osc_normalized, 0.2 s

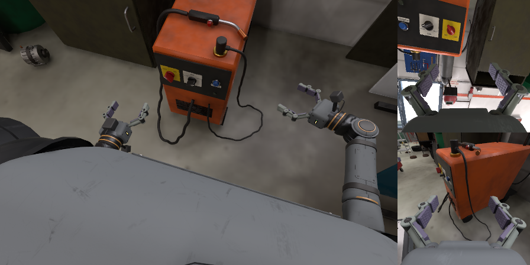R 543 -165 605, 45 86 -24, 88 -47 -5, 106. L 366 336 592, 97 7 -22, -11 97 -19, 106. Camera 105 17 1208, 35 11 -93, 29 -96 0

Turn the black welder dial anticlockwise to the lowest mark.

[0.000, 0.000, 0.000, 0.000, 0.000, 0.000, -1.00, 0.064, -0.134, -0.155, -0.306, 0.151, 0.000, -1.00]
